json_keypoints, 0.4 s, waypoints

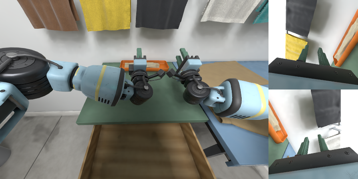R 663 -223 970, 96 0 27, -27 -3 96, 32. L 660 -23 971, 96 0 26, 26 -1 -96, 33. Base. Head 0 45. Camera 241 0 1154, 71 0 -71, 0 -100 0
{"right": {"points": [547.5, -222.5, 938.0, 670.0, -222.0, 945.1, 656.2, -223.4, 994.9]}, "left": {"points": [543.9, -22.7, 939.5, 666.7, -23.4, 945.6, 652.7, -22.8, 996.5]}, "base": [0.0, 0.0, 0.000], "head": [-0.002, 0.785]}

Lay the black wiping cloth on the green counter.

{"right": {"points": [704.5, -225.1, 968.1, 818.7, -224.5, 1013.1, 790.1, -226.0, 1056.1]}, "left": {"points": [698.0, -22.1, 974.7, 813.1, -22.5, 1017.8, 784.4, -21.9, 1062.0]}, "base": [0.6, -0.1, 0.000], "head": [-0.003, 0.783]}
